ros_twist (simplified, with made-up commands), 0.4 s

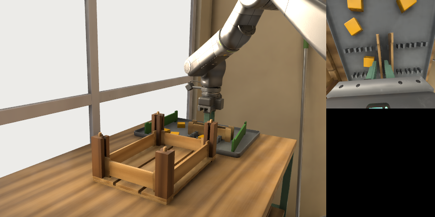R 748 -42 41, 0 0 -100, 61 -80 0, 21. Base. Camera -106 479 331, 91 -36 -22, -37 -93 2

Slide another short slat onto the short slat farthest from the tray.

twist: {linear: {x: 0.000, y: 0.000, z: -0.002}, angular: {x: 0.00, y: 0.00, z: 0.00}}
gripper: {position: 0.000}
cmd_vel: {linear: {x: 0.000, y: 0.000}, angular: {z: 0.000}}
